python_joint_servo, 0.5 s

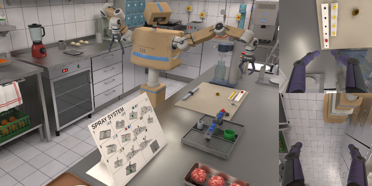R joints 149 26 -110 119 -71 49 92, 288 -192 289, 0 0 -100, 0 100 0, 126, tips 0 -74 146, 0 74 147. L joints 28 126 -84 56 -69 49 121, -85 757 194, -10 0 -99, -1 -100 0, 31, tips 0 24 146, 0 -24 147. Torso joints 551. Base. Camera 1802 1072 774, -76 -52 -40, -57 82 1
right.servo_j([2.606, 0.462, -1.915, 2.082, -1.234, 0.858, 1.609])
right.gripper.move(0.126)
right.move_thumb(0.000, -0.074, 0.146)
right.move_index(0.000, 0.074, 0.147)
left.servo_j([0.483, 2.207, -1.467, 0.982, -1.202, 0.858, 2.113])
left.gripper.move(0.031)
left.move_thumb(0.000, 0.024, 0.146)
left.move_index(0.000, -0.024, 0.147)
torso.move(0.551)
base.move(0.000, 0.000, 0.000)

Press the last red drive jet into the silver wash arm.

right.servo_j([2.607, 0.462, -1.915, 2.083, -1.234, 0.859, 1.611])
left.servo_j([0.565, 2.192, -1.500, 1.008, -1.190, 0.788, 2.131])
left.move_index(0.000, -0.024, 0.146)
